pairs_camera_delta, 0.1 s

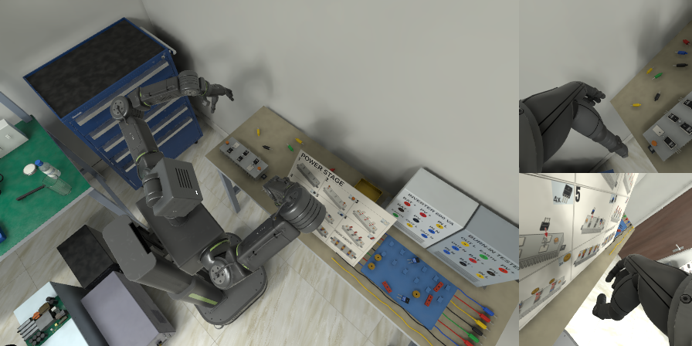R 137 187 1155, -2 53 85, 80 52 -30, 14, tips 14 21 90, 14 58 92, 5 37 62, -9 34 56, -18 33 50. L -154 -283 1182, 7 47 88, -76 59 -26, 81, tips 13 10 103, 18 -89 104, 3 -90 105, -11 -90 102, -24 -88 86. Base. Camera 1211, -7 -47 -88

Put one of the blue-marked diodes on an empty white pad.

R: position x=+1 y=+0 z=+0 grip=+1 thumb thumb_x=+1 thumb_y=+0 thumb_z=+0 index index_x=+0 index_y=+0 index_z=+0 middle middle_x=+0 middle_y=+0 middle_z=+0 ring ring_x=+0 ring_y=+0 ring_z=+0 little little_x=+0 little_y=+0 little_z=+0 | L: position x=+1 y=+0 z=+0 | base forward=+4 left=-65 turn_left=+1.0
